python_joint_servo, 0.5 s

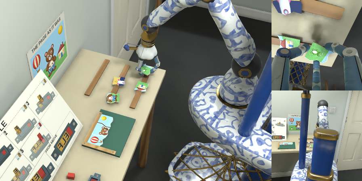R joints -21 30 -11 115 10 36 91, 466 91 46, 1 1 -100, 6 -100 -1, 45, tips 0 -27 147, 27 15 146, -28 16 147. Torso joints 502. Camera -217 1093 1164, 41 -56 -72, -78 -63 5
arm.servo_j([-0.372, 0.515, -0.189, 2.011, 0.175, 0.620, 1.580])
arm.gripper.move(0.045)
arm.move_thumb(0.000, -0.027, 0.147)
arm.move_index(0.027, 0.015, 0.146)
arm.move_middle(-0.028, 0.016, 0.147)
torso.move(0.502)

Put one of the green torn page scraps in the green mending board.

arm.servo_j([-0.404, 0.505, -0.182, 2.016, 0.150, 0.630, 1.575])
arm.gripper.move(0.029)
arm.move_thumb(0.000, -0.026, 0.146)
arm.move_index(0.024, 0.013, 0.145)
arm.move_middle(-0.024, 0.014, 0.145)
